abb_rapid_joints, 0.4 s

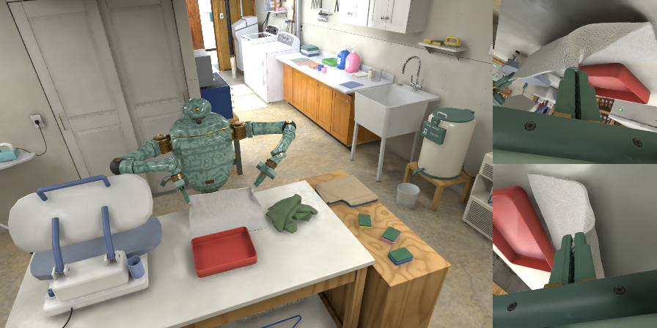R joints 102 52 -92 131 -135 87 -36, 456 -150 154, 41 21 -89, -91 0 -42, 3. L joints 104 79 -102 117 139 -54 161, 449 238 159, 22 -72 -66, 85 47 -24, 3. Torso joints 308. Base. Camera 1869 -99 1162, -84 17 -51, 25 97 -8
T_ROB_R: MoveAbsJ [102.5,52.1,-92.1,131.0,-134.8,86.6,-35.6], vmax, fine, tool0;
T_ROB_R: g_MoveTo 2.6;
T_ROB_L: MoveAbsJ [103.5,78.9,-101.8,117.0,138.9,-54.5,161.2], vmax, fine, tool0;
T_ROB_L: g_MoveTo 2.7;
Set_torso [308.2];
Set_base [0.0,0.0,0.0];

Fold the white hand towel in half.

T_ROB_R: MoveAbsJ [99.5,53.0,-93.6,134.9,-135.9,87.1,-32.6], vmax, fine, tool0;
T_ROB_R: g_MoveTo 0.0;
T_ROB_L: MoveAbsJ [100.9,81.7,-103.7,121.2,136.6,-54.3,162.8], vmax, fine, tool0;
T_ROB_L: g_MoveTo 0.0;
Set_base [-0.1,-0.1,0.0];
